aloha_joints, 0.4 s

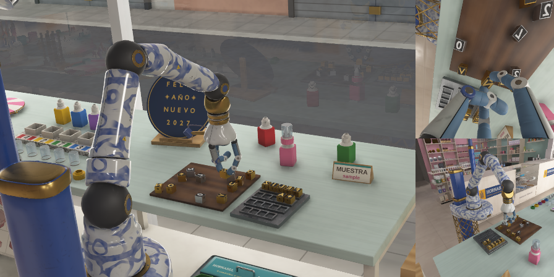R joints -11 30 -28 98 17 56 -8, 525 -79 81, 0 0 -100, 96 -27 0, 28, tips 0 28 103, 18 9 148, -17 7 147. Torso joints 528. Base. Camera -1085 -830 938, 83 41 -39, 41 -91 -9
[-0.200, 0.522, -0.492, 1.712, 0.293, 0.979, -0.132, 0.20, 0.000, 0.028, 0.103, 0.018, 0.009, 0.148, -0.017, 0.007, 0.147, 0.528, 0.000, 0.000, 0.000]

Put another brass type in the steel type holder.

[-0.158, 0.607, -0.684, 1.656, 0.438, 1.035, 0.344, 0.09, 0.000, 0.028, 0.102, 0.000, 0.007, 0.140, 0.002, 0.005, 0.139, 0.528, 0.000, 0.000, 0.000]
